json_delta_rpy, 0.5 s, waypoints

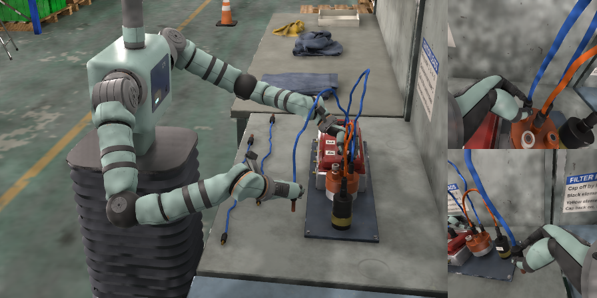R 511 -265 994, 13 78 -61, 99 -17 0, 5, tips 12 26 104, 13 50 105, 6 38 53. L 665 3 969, 15 -78 -61, -96 -26 9, 4, tips 12 -27 104, 15 -49 106, 6 -38 53. Base. Camera 575 -1479 1729, -18 88 -45, 98 18 -4

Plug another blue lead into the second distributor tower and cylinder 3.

{"right": {"position": {"x": 0.0, "y": 0.2, "z": 0.2}, "grip": 0.00, "thumb": {"thumb_x": 2.0, "thumb_y": 13.0, "thumb_z": -4.0}, "index": {"index_x": 2.1, "index_y": -12.8, "index_z": -5.2}, "middle": {"middle_x": 0.0, "middle_y": 0.0, "middle_z": -0.1}}, "left": {"position": {"x": 0.2, "y": -3.1, "z": -8.0}, "rotation": {"roll": 1.5, "pitch": 2.3, "yaw": 0.0}, "grip": 0.00, "thumb": {"thumb_x": 6.7, "thumb_y": -36.2, "thumb_z": -18.9}, "index": {"index_x": 6.0, "index_y": 34.0, "index_z": -22.1}, "middle": {"middle_x": 0.0, "middle_y": -0.1, "middle_z": 0.0}}, "base": {"forward": 0.1, "left": 0.1, "turn_left": 0.0}}
